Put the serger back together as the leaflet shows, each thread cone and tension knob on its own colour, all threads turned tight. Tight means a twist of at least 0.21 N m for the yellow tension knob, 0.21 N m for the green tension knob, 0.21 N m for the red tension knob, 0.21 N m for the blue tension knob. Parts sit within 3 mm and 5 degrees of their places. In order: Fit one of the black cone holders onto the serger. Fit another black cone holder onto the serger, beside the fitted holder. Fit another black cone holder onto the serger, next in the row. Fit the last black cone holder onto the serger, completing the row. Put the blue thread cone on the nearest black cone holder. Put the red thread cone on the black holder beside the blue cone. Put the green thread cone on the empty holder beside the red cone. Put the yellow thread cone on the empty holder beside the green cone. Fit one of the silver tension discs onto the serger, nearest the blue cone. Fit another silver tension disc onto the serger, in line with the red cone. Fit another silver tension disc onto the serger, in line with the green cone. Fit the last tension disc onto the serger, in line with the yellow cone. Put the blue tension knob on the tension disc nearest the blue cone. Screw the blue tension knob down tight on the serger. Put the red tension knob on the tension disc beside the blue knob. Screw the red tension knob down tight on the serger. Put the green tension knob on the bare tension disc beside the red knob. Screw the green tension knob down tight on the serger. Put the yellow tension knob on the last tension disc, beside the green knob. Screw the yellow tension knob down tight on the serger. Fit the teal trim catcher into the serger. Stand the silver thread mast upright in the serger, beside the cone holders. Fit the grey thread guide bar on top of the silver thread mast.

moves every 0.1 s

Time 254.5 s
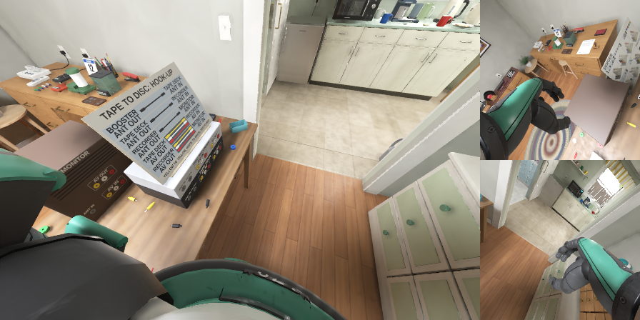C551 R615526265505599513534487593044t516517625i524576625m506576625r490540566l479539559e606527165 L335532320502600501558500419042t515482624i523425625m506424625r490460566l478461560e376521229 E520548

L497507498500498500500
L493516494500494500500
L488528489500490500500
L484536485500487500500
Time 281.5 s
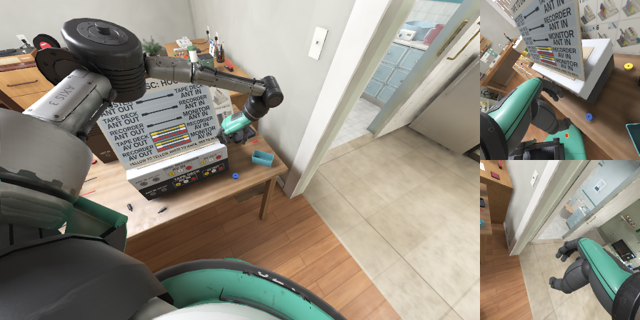C551 R615526265505599513534487593044t516517625i524576625m506576625r490540566l479539559e606527165 L490604355500600500600500493047t515484624i524422625m506422625r490460566l479461559e444526323 E520548

L495519499
L497514499
L499507499
L500502500
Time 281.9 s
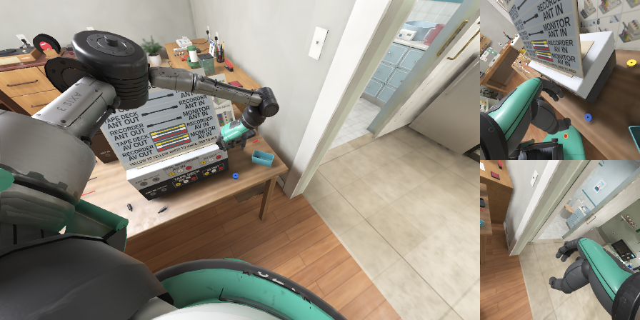C551 R615526265505599512534487593044t516517625i524576625m506576625r490540566l479539559e606527165 L488610355500600500600500493047t515484624i524422625m506422625r490460566l479461559e443529323 E520548

hold
hold
L500506500
L500514501
L500525502
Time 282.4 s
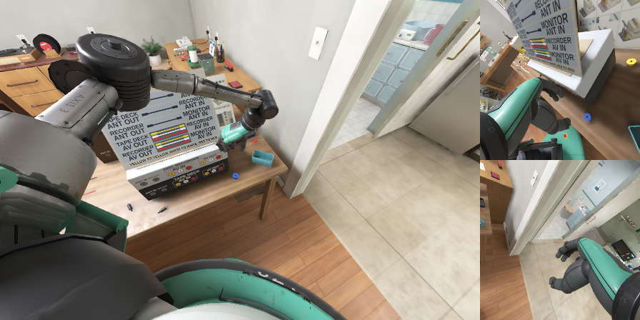C551 R615526265505599513534487593044t516517625i524576625m506576625r490540566l479539559e606528165 L489613355500600500600500493047t515484624i524422625m506422625r490460566l479461559e444531323 E520548

L500534502e510515500
L500540501
L501541501
L500541500
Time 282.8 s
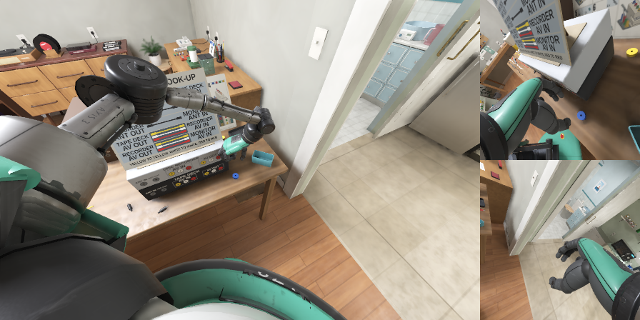C551 R615526265505599512534487593044t516517625i524576625m506576625r490540566l479539559e606527165 L488626355500600500600500493047t515484624i524422625m506422625r490460566l479461559e449539322 E520548

L500537500
L500528499
L500519500
L500509500
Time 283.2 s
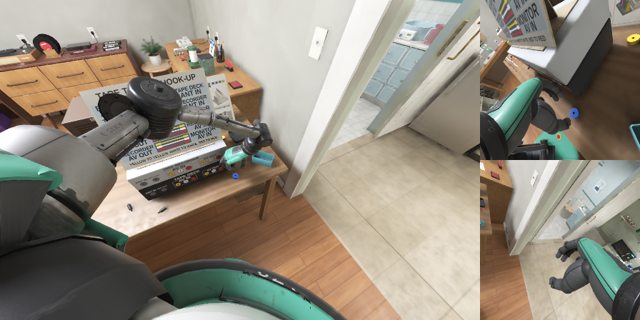C551 R615526265505599512534487593044t516517625i524576625m506576625r490540566l479539559e606527165 L489641355500600500600500493047t515484624i524422625m506422625r490460566l479461559e452547321 E520548

L500503500
hold
hold
L500506500
L500513500e507506498
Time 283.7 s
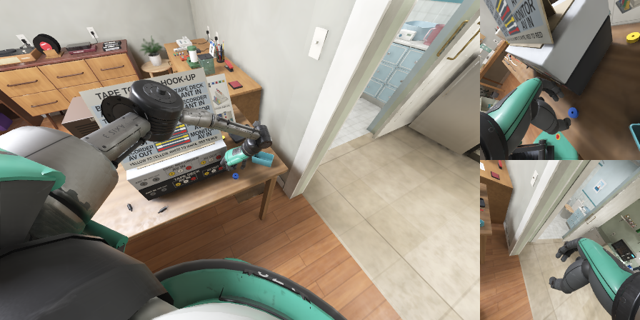C551 R615526265505599513534487593044t516517625i524576625m506576625r490540566l479539559e606528165 L489643355500600500600500493047t515484624i524422625m506422625r490460566l479461559e453548321 E520548

L500522500e511511496
L501527500t500497500i500503500m500503500
L500526500t500495500i500502500m500502500
L500520500t500498500i500502500
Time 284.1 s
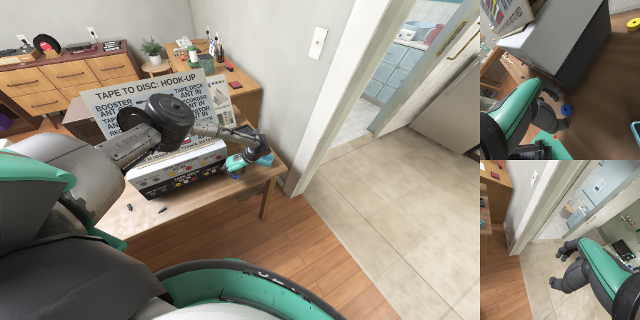C551 R615526265505599512534487593044t516517625i524576625m506576625r490540566l479539559e606527165 L489653355500600500600500493043t515482624i524424625m506424625r490460566l479461559e458554318 E520548

L500513500t500497500i500502500m500501500
L500508500t500501500i500501500
hold
Lt500501500
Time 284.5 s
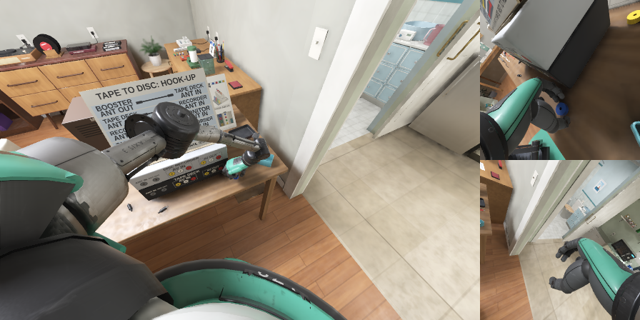C551 R615526265505599512534487593044t516517625i524576625m506576625r490540566l479539559e606528165 L489657356500600500600500493041t515481624i524426625m506425625r490460566l479461559e459557317 E520548

hold
hold
Lt500495500i500505500m500505500
hold
Lt500495500i500505500m500505500
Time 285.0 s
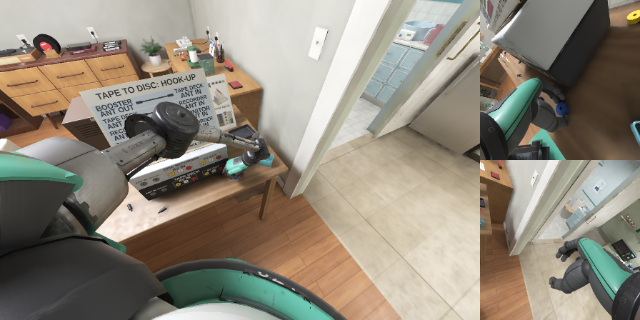C551 R615526265505599512534487593044t516517625i524576625m506576625r490540566l479539559e606528165 L489657355500600500600500493033t515477624i524430625m506430625r490460566l479461559e459557317 E520548

Lt500496500i500505500m501505500
Lt500496500i500505500m501505500
Lt500496500i500505500m500505500
Lt500496500i500505500m500505500
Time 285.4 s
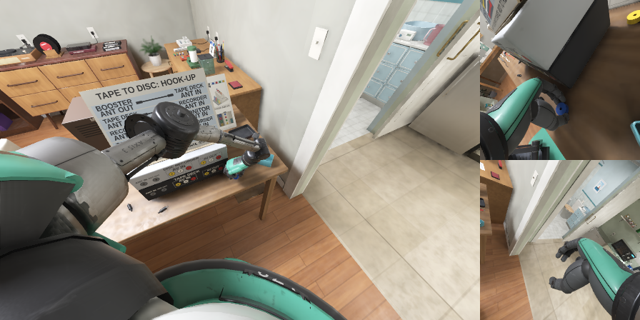C551 R615526265505599512534487593044t516517625i524576625m506576625r490540566l479539559e606528165 L489657355500600500600500493024t515474625i524436625m506434626r490460566l479461559e459557317 E520548

Lt500501500i500505500m499500500
Li500505500
Li500506500
Lt500494499i500501499m500503499
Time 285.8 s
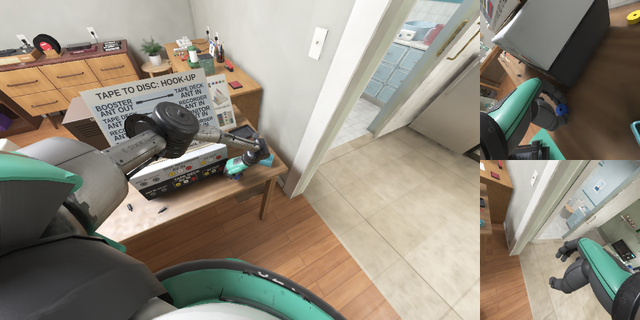C551 R615526265505599512534487593044t516517625i524576625m506576625r490540566l479539559e606528165 L489657356500600500600500493024t515476625i524440626m506434626r490460566l479461559e459557317 E520548

Lt501489498i499502498m500505498r500499498l500500499
L500500499t501489498r500500497l501500497
Lt501490498i499504499m500505499
Lt501489497i499506499m500506498r500500497l501499497
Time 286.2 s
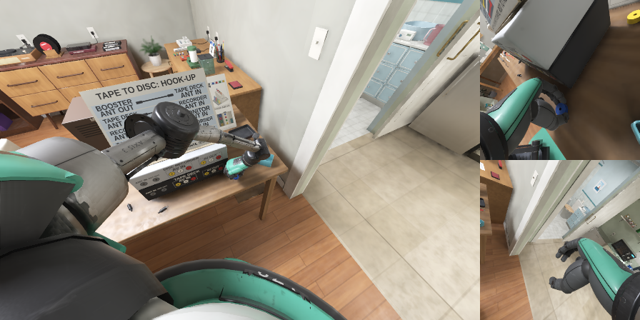C551 R615526265505599512534487593044t516517625i524576625m506576625r490540566l479539559e606528165 L489657355500600500600500493020t515473624i523440625m506435625r490460563l479461557e459557317 E520548

Lt501488497m500507498r500500497
Li499506498r500500497l500500498
Lr500500497l500500498
Ll500500498
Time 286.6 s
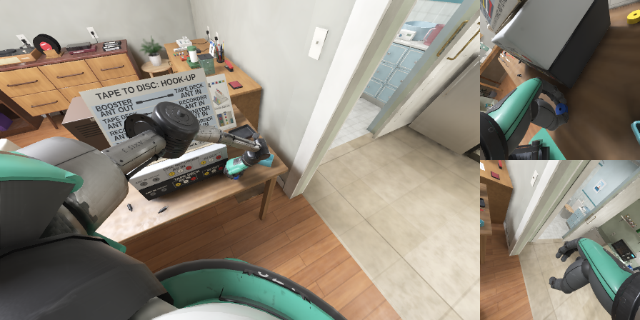C551 R615526265505599512534487593044t516517625i524576625m506576625r490540566l479539559e606528165 L489657355500600500600500493020t515473624i523441625m506435625r490460559l479460554e459557317 E520548

L500498499i499505498r500499497l500499498
L501495498
L503488496
L505478492t500488497m500507497r499499499l500499499
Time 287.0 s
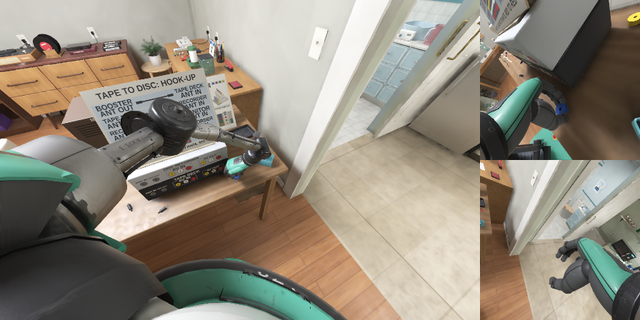C551 R615526265505599512534487593044t516517625i524576625m506576625r490540566l479539559e606527165 L489654354500600500600500493020t515473624i523441625m506435625r490459557l479459552e458555318 E520548

L505468491
L504459492r499499499l500499499e488472509
L502452495t501486496i499506498m500508497r500499499e486468508
L501449498t501484496m500509497r500498499e485468506
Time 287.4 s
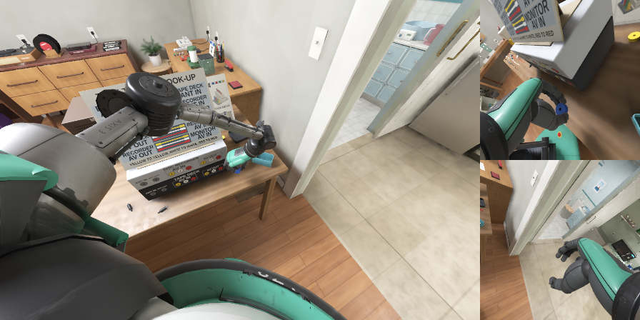C551 R615526265505599512534487593044t516517625i524576625m506576625r490540566l479539559e606528165 L491636351500600500600500493019t515473624i523441625m506435625r490458556l478458551e452544322 E520548

L500449499t501483495i499507498m500509496e485470504
L500451500
L499459500m500510496
L499471500
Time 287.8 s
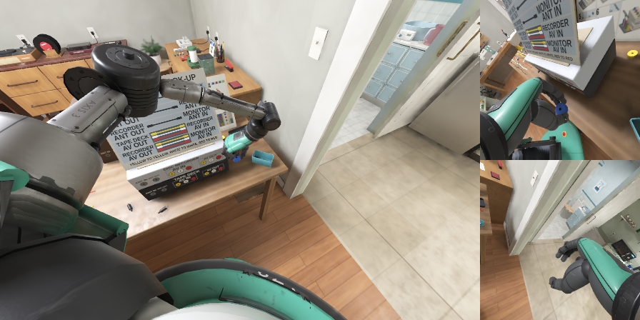C551 R615526265505599512534487593044t516517625i524576625m506576625r490540566l479539559e606528165 L491617351501600500600499493019t515472624i524441625m506435625r490457556l478458551e447533323 E520548

L500483500
L500492500t501486496i499505498m499508497
Lt501489497i499504498m499507497
hold
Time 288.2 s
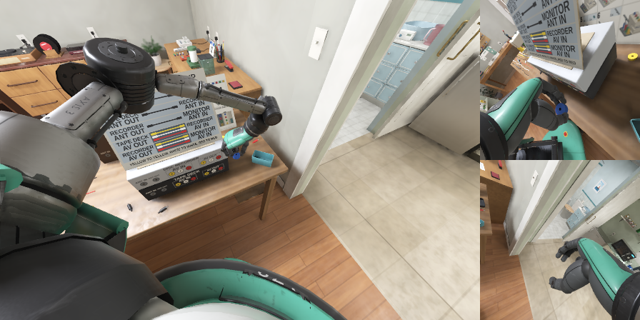C551 R615526265505599512534487593044t516517625i524576625m506576625r490540566l479539559e606527165 L491614351500600500600500493020t515473624i524441625m506435625r490457556l478458551e445531323 E520548

Li499504499
L500500500t501488497m500507498
B497502499
B494506497
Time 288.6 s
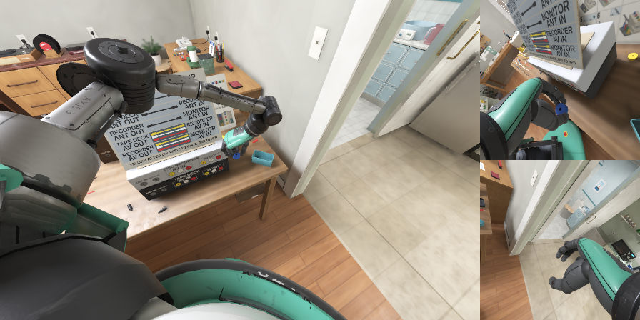C551 R615526265504599512534487593044t516517625i524576625m506576625r490540566l479539559e606527165 L491614351500600500600500493020t515473624i524441625m506435625r490457556l478458551e445531323 E520548

B491509495
B489511493
B485514492
B482517490
